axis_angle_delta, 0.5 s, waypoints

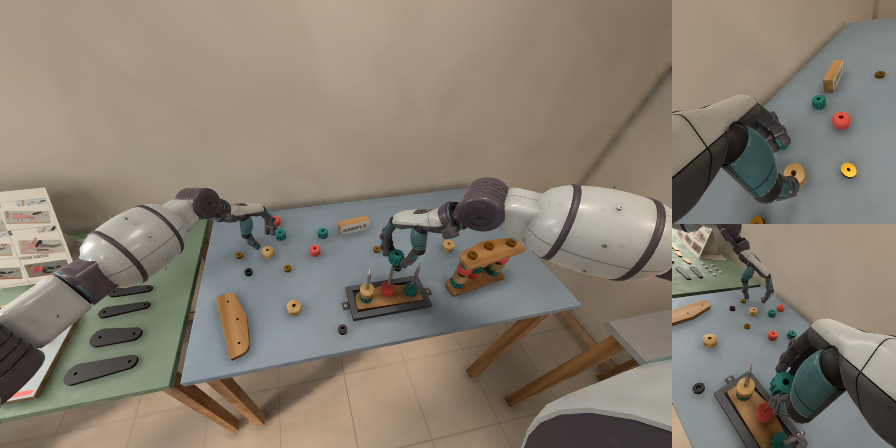R 522 -297 982, -9 21 -97, 92 40 0, 32, tips 21 31 153, 34 83 154, 9 83 154. L 789 50 874, -15 -17 -97, -76 65 0, 50, tips 21 -23 153, 33 -93 155, 9 -93 154. Camera 138 -22 1528, 69 -19 -70, -27 -96 0

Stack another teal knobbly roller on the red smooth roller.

right position: 0.0 0.0 0.0; gripper: 1.7; thumb: 0.1 1.7 -0.4; index: -0.1 -0.8 -0.2; middle: 0.0 -0.8 -0.3
left position: 0.8 0.8 -1.4; rotation: 0.19 -0.42 0.89 1.1; gripper: 5.0; thumb: 0.0 0.0 0.0; index: 0.0 0.0 0.0; middle: 0.0 0.0 0.0
